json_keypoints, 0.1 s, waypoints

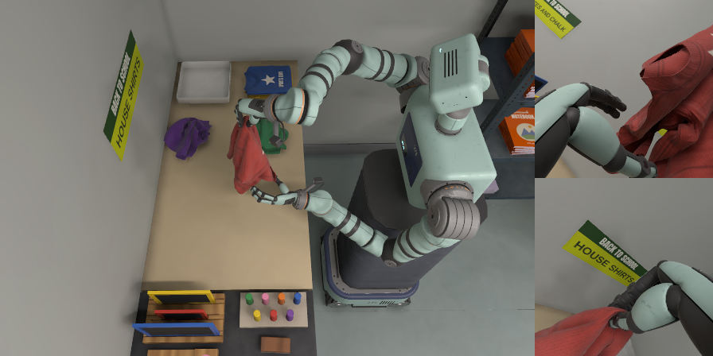R 568 28 1357, 29 -18 -94, 81 -47 34, 0, tips 8 29 105, 18 39 104, 4 43 108. L 522 53 1101, 73 -64 22, -60 -77 -24, 70, tips 13 2 104, 18 -81 105, 4 -81 105. Base. Camera 498 658 2129, 1 -52 -86, -100 1 -1
{"right": {"points": [533.1, 49.2, 1470.0, 560.3, 32.7, 1353.9, 576.5, 23.3, 1360.7], "thumb": [8.0, 29.3, 105.3], "index": [18.5, 38.9, 104.4], "middle": [4.1, 43.5, 107.9]}, "left": {"points": [433.7, 130.1, 1073.8, 494.9, 18.7, 1090.1, 548.7, 87.6, 1111.3], "thumb": [12.7, 1.8, 104.4], "index": [17.6, -81.0, 105.2], "middle": [3.6, -80.6, 105.0]}, "base": [0.0, 0.0, 0.000]}

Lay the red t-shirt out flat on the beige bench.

{"right": {"points": [531.3, 50.8, 1468.7, 558.4, 34.4, 1352.5, 574.7, 25.1, 1359.4], "thumb": [15.4, 56.4, 94.7], "index": [15.1, 24.8, 96.4], "middle": [3.9, 30.7, 100.8]}, "left": {"points": [441.6, 127.1, 1076.4, 503.2, 15.8, 1091.7, 556.7, 84.5, 1113.1], "thumb": [12.7, 2.3, 104.3], "index": [17.6, -80.7, 105.8], "middle": [3.5, -80.8, 105.0]}, "base": [-0.3, -0.2, 0.000]}
